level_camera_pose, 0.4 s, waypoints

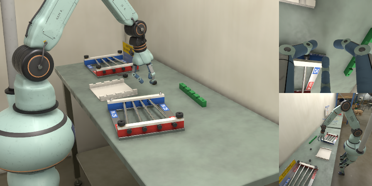R 17 525 1503, 18 97 13, 98 -19 6, 39, tips 0 -27 146, 24 13 146, -24 14 146. Base. Camera 623, -1 37 93, 100 4 0
R504631626518597513598481506039t500500500i500500500m500500500 B500500500

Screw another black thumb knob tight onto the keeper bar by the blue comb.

R508633650506600506575491566039t500501500
